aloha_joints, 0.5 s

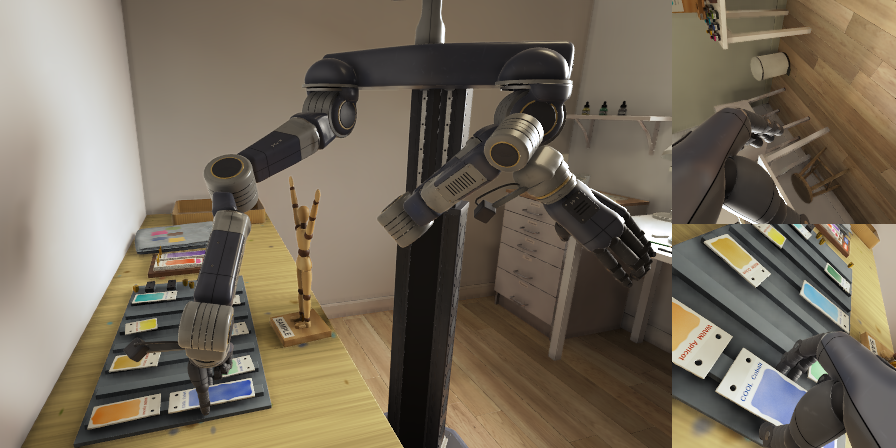R joints 12 63 -109 34 77 -94 164, 487 -250 24, -2 -2 -100, -69 -72 3, 52, tips 15 13 124, 24 80 125, 6 80 126, -10 40 66, -22 39 60. L joints -70 46 82 135 -95 -93 -35, 200 341 311, -70 29 -65, -58 -76 29, 96, tips 15 12 123, 21 -106 124, 4 -106 125, -13 -107 122, -28 -104 102. Torso joints 642. Base. Camera 941 254 533, -85 -44 -27, -46 89 1
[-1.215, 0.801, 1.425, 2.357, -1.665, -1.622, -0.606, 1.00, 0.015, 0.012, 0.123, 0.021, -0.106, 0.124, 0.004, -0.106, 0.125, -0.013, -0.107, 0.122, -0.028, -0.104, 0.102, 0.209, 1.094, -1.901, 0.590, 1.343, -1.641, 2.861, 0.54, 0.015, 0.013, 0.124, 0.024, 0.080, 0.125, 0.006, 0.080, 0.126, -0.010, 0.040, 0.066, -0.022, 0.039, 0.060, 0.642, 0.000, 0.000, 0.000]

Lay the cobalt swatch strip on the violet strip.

[-1.216, 0.801, 1.425, 2.357, -1.665, -1.622, -0.605, 1.00, 0.015, 0.012, 0.123, 0.021, -0.106, 0.124, 0.004, -0.106, 0.125, -0.013, -0.107, 0.122, -0.028, -0.104, 0.102, 0.231, 1.110, -1.900, 0.634, 1.340, -1.658, 2.878, 0.38, 0.015, 0.017, 0.124, 0.024, 0.078, 0.125, 0.006, 0.078, 0.125, -0.010, 0.040, 0.062, -0.021, 0.039, 0.056, 0.642, 0.000, 0.000, 0.000]
